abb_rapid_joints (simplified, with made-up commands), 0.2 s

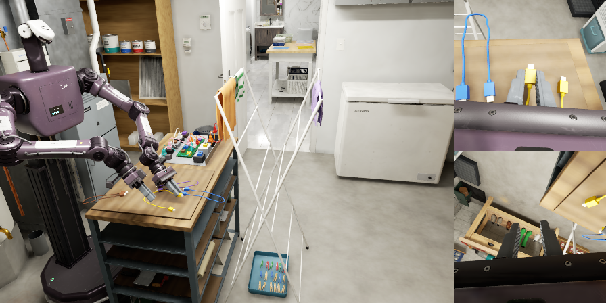R joints 70 34 -84 81 -42 -36 75, 688 -128 146, 66 8 -75, -52 77 -37, 29. L joints 50 23 -75 71 -12 -43 90, 684 52 60, 73 -10 -67, -2 -99 13, 15. Torso joints 810. Base. Camera 1440 -967 848, -40 81 -43, 91 42 -4
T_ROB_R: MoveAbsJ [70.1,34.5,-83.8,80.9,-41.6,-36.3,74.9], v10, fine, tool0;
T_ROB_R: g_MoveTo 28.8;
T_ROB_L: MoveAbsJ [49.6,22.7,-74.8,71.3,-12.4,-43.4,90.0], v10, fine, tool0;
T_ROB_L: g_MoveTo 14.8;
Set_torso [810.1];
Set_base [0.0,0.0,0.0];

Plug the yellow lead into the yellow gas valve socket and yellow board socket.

T_ROB_R: MoveAbsJ [65.9,30.1,-81.2,81.3,-40.2,-45.2,85.8], v200, fine, tool0;
T_ROB_L: MoveAbsJ [46.3,30.6,-70.6,78.8,-13.7,-36.0,94.1], v200, fine, tool0;
T_ROB_L: g_MoveTo 0.0;
Set_base [-0.1,0.2,0.0];
